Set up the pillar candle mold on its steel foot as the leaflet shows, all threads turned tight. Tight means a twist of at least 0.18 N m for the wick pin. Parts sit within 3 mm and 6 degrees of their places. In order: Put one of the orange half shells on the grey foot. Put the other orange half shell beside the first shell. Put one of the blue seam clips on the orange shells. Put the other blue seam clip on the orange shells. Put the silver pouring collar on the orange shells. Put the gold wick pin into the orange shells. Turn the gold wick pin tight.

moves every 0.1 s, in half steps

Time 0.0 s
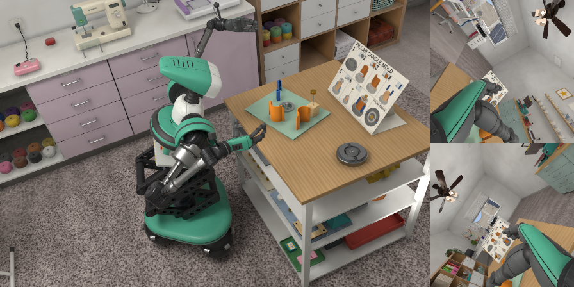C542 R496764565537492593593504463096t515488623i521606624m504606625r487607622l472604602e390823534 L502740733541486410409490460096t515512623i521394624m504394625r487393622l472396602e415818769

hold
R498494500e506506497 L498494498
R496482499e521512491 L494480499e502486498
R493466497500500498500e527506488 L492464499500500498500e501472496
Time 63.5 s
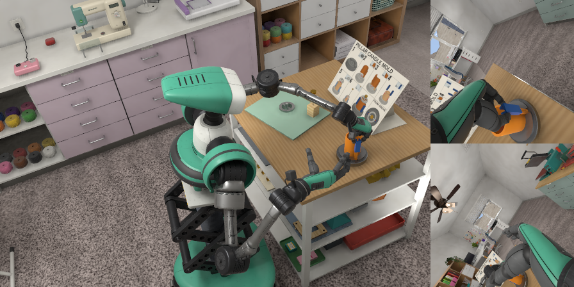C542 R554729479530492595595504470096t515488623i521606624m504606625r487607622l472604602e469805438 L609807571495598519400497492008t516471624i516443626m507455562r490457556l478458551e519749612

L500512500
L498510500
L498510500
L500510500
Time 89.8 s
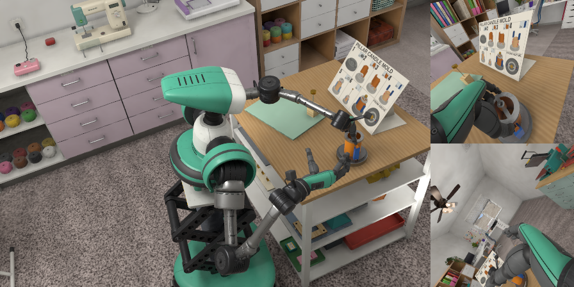C542 R554729479530492595595504470096t515488623i521606624m504606625r487607622l472604602e469804438 L607810582532594494483500401049t515493624i515402626m506455563r490457556l478458551e520757610

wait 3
L500504500t501491500i500508502
Lt499500500i500501500
Lt500501500i500499500
L500502500t500502500i500499500
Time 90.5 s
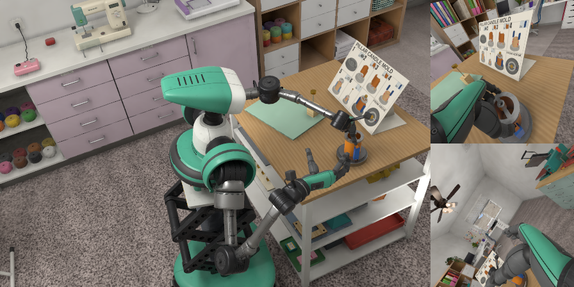C542 R553729479530492595595504470096t515488623i521606624m504606625r487607622l472604602e469804438 L607810582533594494483500401052t516495624i515401626m506455563r490457556l478458551e520757611

L500486500t500501500i500498499
L498468502t500502500i500498499
L488456514502494500500t500512500i500496499m500501504r500500503l500501501
L476460530504488497500t500515499i500495499m500501506r500501504l501502505
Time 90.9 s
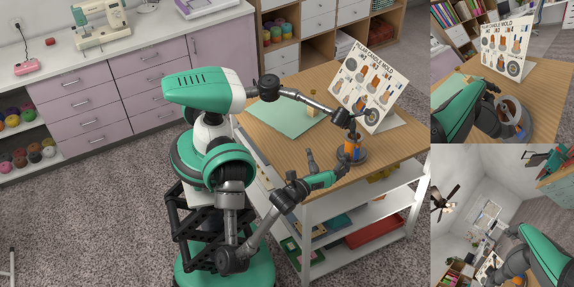C542 R554729479530492595595504470096t515488623i521606624m504606625r487607622l472604602e469804438 L606804583533594495485500401057t516499625i515398625m506455563r490458556l478459551e519754612

L462468556504486497500r500502507l500501504
L449480578502488500500m500500506l500501503e478480584
L440486588500488502500m500500506r500499503l500500502e467480594
L438488590500488502500i500499500r500500502
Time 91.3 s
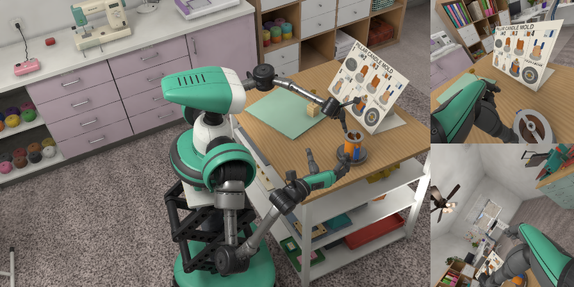C542 R554729479530492595595504470096t515488623i521606624m504606625r487607622l472604602e469804438 L596799598534594500494502400069t515510623i515396624m506456572r490459563l478460556e515750628

L438492588500490502500i501500500r500500502l501500502
L438496588498492502500i501500500
L438496590499492504500i500501500r500500502l500500502e445494579
L440498590499492504500i499500500r500501501e442492571
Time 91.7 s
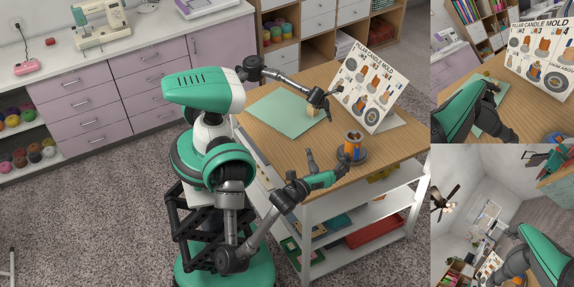C542 R554729479530492595595504470096t515488623i521606624m504606625r487607622l472604602e469804438 L583798617533594502501502400069t515511623i516396624m506456574r490459565l479460558e504749647

L440498590499492504500e437498568
L438500590499492504500e431500565
L438500590497490505500
L440502588497490507500l501501501
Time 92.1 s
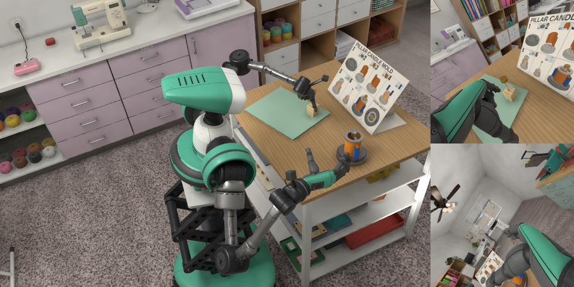C542 R554729479530492595595504470096t515488623i521606624m504606625r487607622l472604602e469804438 L569797637531595502507500400070t515511623i515396624m506456574r490460566l478460559e489749661

L440506588495492507500
L442508587495490507500
L445510581495490509500e434506530
L454514571494490511500e448500520
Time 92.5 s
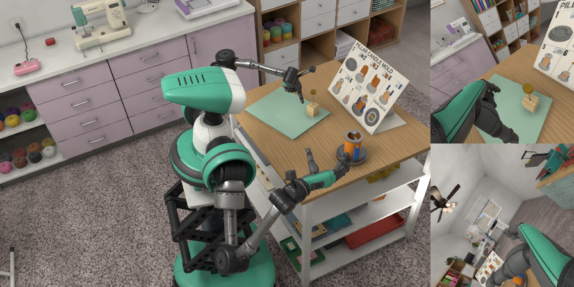C542 R553729479530492595595504470096t515488623i521606624m504606625r487607622l472604602e469804438 L556799656526597501514497401070t515511623i515396624m506456574r490460566l479461560e472752670

L467516551492488511500e469502511
L480516531493490509500
L492510513495494507500
L497504505
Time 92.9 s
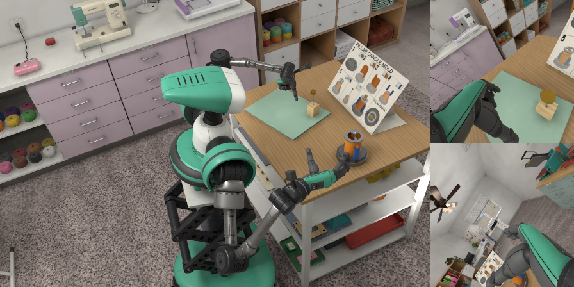C542 R554729479530492595595504470096t515488623i521606624m504606625r487607622l472604602e469804438 L551803663520598497521493402070t515511623i515396624m506456574r490460566l479461560e468752672

hold
hold
R498492500e510502503 L500492500e500510500
R496478499e526498510 L500476500502500498500e498520498
